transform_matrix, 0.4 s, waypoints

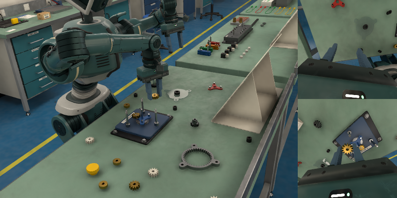R 384 -84 142, 2 1 -100, -46 -89 -1, 32. L 271 324 190, 19 -7 -98, -35 -94 0, 61. Base. Camera 929 -966 669, -48 74 -46, 85 51 -6
right matrix: 0.890 -0.457 0.019 0.384 -0.457 -0.890 0.006 -0.084 0.014 -0.014 -1.000 0.142; gripper: 0.032
left matrix: 0.916 -0.353 0.191 0.271 -0.346 -0.935 -0.071 0.324 0.203 -0.001 -0.979 0.190; gripper: 0.061
base: 0.000 0.000 0.000

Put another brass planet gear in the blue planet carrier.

right matrix: 0.867 -0.499 0.007 0.353 -0.499 -0.867 0.002 -0.127 0.006 -0.005 -1.000 0.119; gripper: 0.027
left matrix: 0.916 -0.353 0.191 0.271 -0.346 -0.936 -0.070 0.324 0.203 -0.002 -0.979 0.190
